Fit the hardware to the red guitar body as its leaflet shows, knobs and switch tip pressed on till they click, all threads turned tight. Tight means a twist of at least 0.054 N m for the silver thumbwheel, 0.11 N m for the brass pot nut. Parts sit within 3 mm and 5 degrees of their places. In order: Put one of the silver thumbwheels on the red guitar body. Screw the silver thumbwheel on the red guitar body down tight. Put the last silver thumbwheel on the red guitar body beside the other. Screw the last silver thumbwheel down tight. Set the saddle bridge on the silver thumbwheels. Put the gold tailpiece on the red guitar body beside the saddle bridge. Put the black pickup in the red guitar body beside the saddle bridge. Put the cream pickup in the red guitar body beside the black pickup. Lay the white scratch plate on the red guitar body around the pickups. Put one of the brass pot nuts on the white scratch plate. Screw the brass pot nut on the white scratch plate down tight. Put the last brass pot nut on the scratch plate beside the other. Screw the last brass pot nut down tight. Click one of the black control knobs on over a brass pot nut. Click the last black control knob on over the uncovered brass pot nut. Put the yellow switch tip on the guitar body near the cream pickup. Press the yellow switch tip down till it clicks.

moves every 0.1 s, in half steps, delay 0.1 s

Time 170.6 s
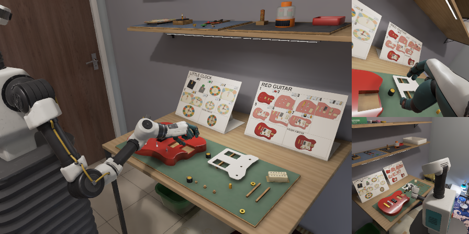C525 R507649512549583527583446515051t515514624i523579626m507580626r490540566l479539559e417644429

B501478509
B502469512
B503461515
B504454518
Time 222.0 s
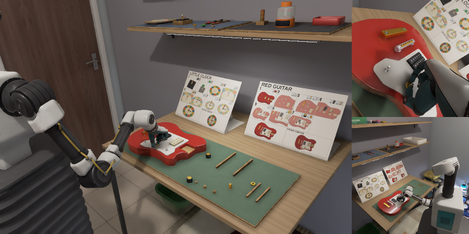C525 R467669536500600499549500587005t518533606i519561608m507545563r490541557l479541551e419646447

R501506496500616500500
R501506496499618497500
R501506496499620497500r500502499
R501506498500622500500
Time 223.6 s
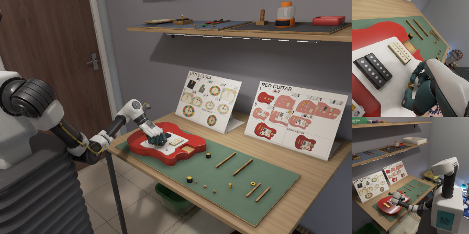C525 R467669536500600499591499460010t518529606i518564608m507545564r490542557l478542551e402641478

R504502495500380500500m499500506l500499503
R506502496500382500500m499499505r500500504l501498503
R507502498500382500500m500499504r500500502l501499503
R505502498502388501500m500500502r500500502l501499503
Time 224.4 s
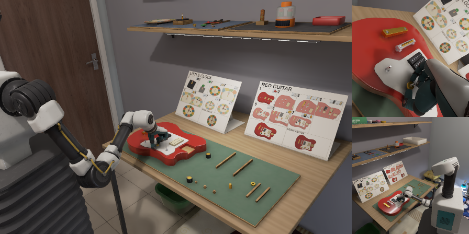C525 R467670536501600498532501595011t517529607i517565608m506543574r490540566l479539559e423645444

R503502499501390503500
R503500499501384504500t500505500i501495500
R501500498501384504500
R501498498501394503500i501495500
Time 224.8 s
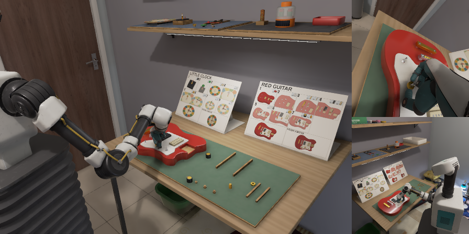C525 R467670536501600499454502589009t517530607i518564608m506543574r490541566l479539560e438636449

R499498496501436503500t500499499i500499499
R499498496499478502500t500502498i500496498m500500499r500500499l500500499
Rt501506496i501493496m500500497r500500497l501500497
R502502494500500500500t501506497i501494497
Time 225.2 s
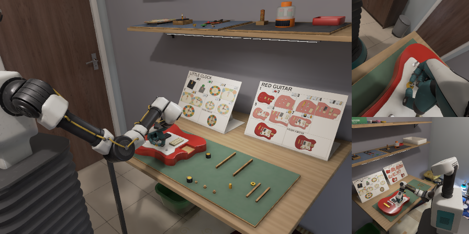C525 R467669536500600500417501556006t517532606i518561608m506543574r490541566l479539559e441631462

Rt501504499i501495498m500500497r500500497
Ri501494498m500500497r500500497l501500497
R502504494500512500500t500506498i501493497m500500497
R504506495500552500500t501507497i502492496m500500497r500500497
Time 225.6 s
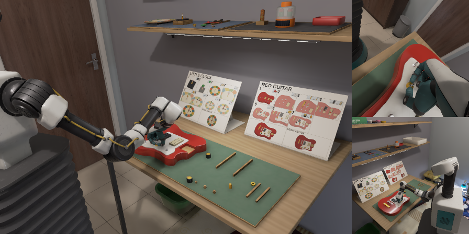C525 R467669536500600500417501555004t518533606i518561608m506543570r490540562l479539556e441630462

R504506495500594500500t501508496i502491495m500500497r500500497l500500498
R505506493502614501500t501509496i502490495m500500497
R503506492502616501500m500500497r500501497l500501498
R502506494503614499500t500509496m500500497
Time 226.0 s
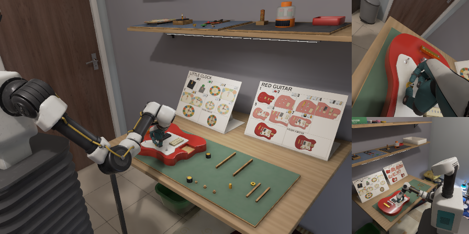C525 R467669536500600499459501591004t518533606i519561608m506543566r490540559l479539553e438636448

R502506494503610499500m500501498l500501499
R502506494500610500500
R502506494500610500500m500501499r499501499l500501499
R502506494500610500500
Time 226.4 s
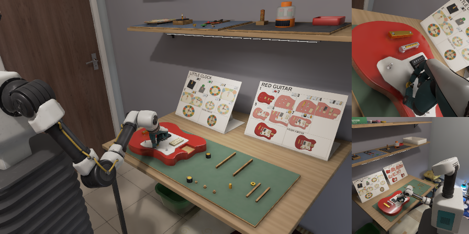C525 R467669536500600500537500593004t518533606i519560608m506544564r490541557l479540552e422645445

R501506496500612500500
R501506496498616499500r500501499l500501500
R501506496498620499500
R501506496499622497500
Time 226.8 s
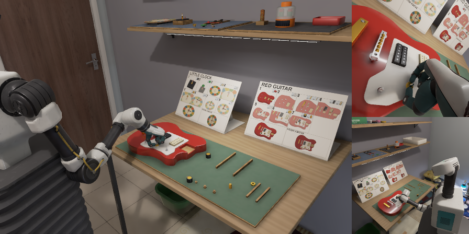C525 R467669535499600500593501536005t518533606i519560608m506545563r490542556l478541551e404648460

R501506498501624498500
R501506496501606498500t500505498i501494497
R503504497498560499500t500501500i500499500
Rt501498500i500502500
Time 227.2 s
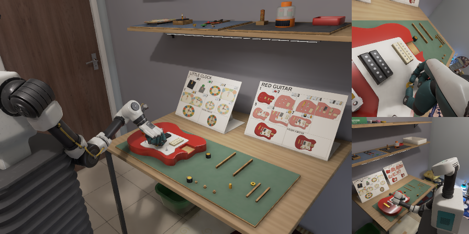C525 R467669535500600501589500455005t518533606i519560608m506545563r490543556l478542551e403641478

Rt501495501i500504500
Rt501496501
Rt501498500
hold
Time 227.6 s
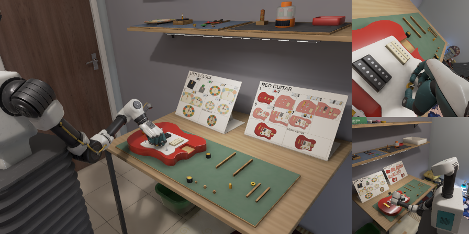C525 R467670535500600500585500447010t518529607i519563608m506545563r490543556l478542551e404640480

Rt500500499
R501502496502482501500i500501500m500500501r500499501l500500501
R501504496502438501500t499500500i499501499m500499505r500500503l501498503
R502504494500400500500m500498507r500499503l501498505
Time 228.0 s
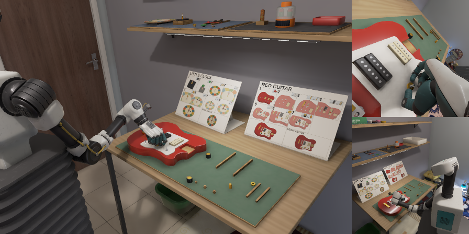C525 R467670536500600500590500457011t518529606i519565608m506545563r490542557l478542551e403640479

R502502494500384500500i499500500m500498508r500498507l500499503
R506502496502382501500m500500506r500499505l500499502
R505504498502382501500m500501504r500499505l500500502
R505502498502384501500r500500502
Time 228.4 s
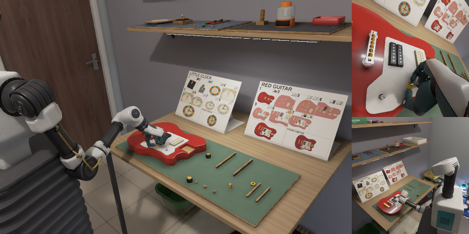C525 R467670536500600499592501538010t518529606i517565608m506543572r490540563l478539556e403647462

R505502498502388501500r500500502
R505502498502394501500m500500501l500500502
R503502499502394501500
R501502498502394501500
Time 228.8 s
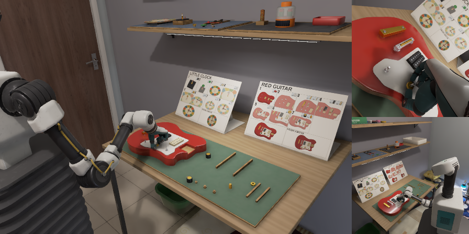C525 R467670536501600499535501593011t518529606i517565608m506543574r490540565l478539558e419646446

R503502497501392503500l501500501
R503500497501386503500
R501500496501386503500t500505500i501495500
R501500498501384503500
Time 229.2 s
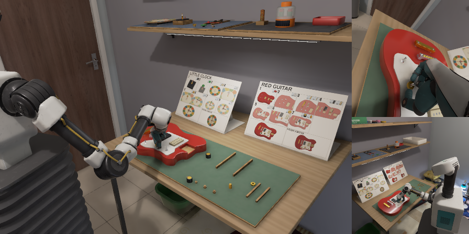C525 R467670536501600499458501591011t518529606i518565608m506543574r490540566l479539559e437637446

R499500497501404503500i501495500
R499500497501450503500t500500501i500499499
R499500496t500501499i500497498m500500499
R500500494500498500500t501505496i501494496m500500497r500500497l500500498
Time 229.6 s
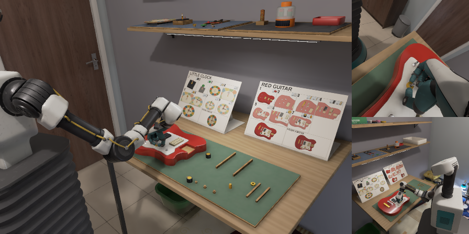C525 R467670537500600500417500555006t518532607i518561608m506543574r490540566l479539559e441631461

R502502494t500504497i500496498
Ri500495499m500500497r500500497l501500497
R503504497499522502500t500503499m500500497r500500497
R504504495500568500500t500504499i501494498m500500497r500500497l501501498
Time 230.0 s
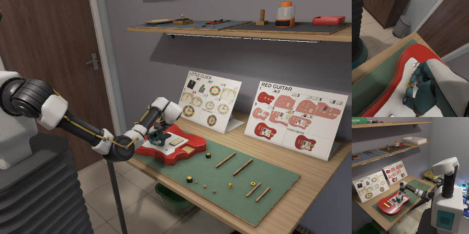C525 R467669536500600500417500556004t518533606i518561608m507543571r490540563l479539556e441630462

R504504495500604500500t500506498i501493497m500500497l500500498
R505504493500618500500t500507497m500500497r500500497l500500498
R504506495502618501500t500508496i502491495m500500497l500500498
R502506494503612499500t500509496i502490495m500500497r500501497l500501498
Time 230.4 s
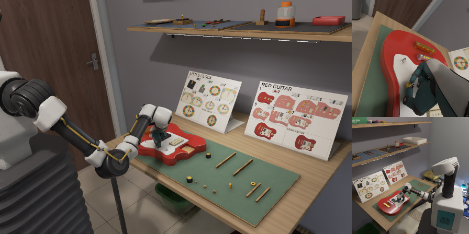C525 R467669536500600499475501597004t518533606i518561608m507544567r490540560l479540554e437636446

R502504494501608498500m500500497l500501498
R504504495500606500500m500501498
R504506495500608500500i502490494r499501499l500501499
R502506494501612498500
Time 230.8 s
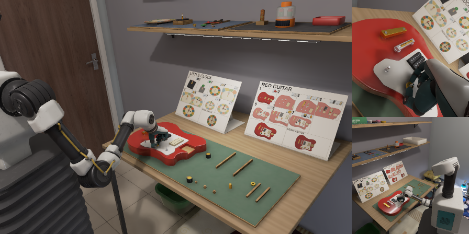C525 R467669536499600499551501586004t518533606i518560608m507544564r490541557l479541552e421645445

R502506494499614497500
R501506496498618499500m500501499r500501499
R501506496500620500500
R501506496501622498500
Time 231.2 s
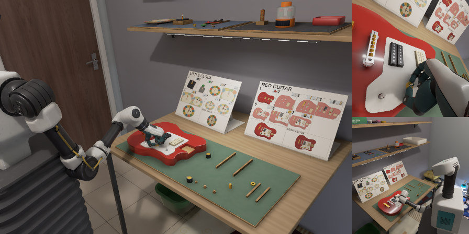C525 R467669535499600500598501520005t518533606i518560608m507545563r490542556l478542551e403647462

R501506496499624497500t500508496r500501499
R503504497498594499500t500504499i501495498
R503504497498544499500t500499500i500501500r500499500
Rt501497500i500502500r500499500
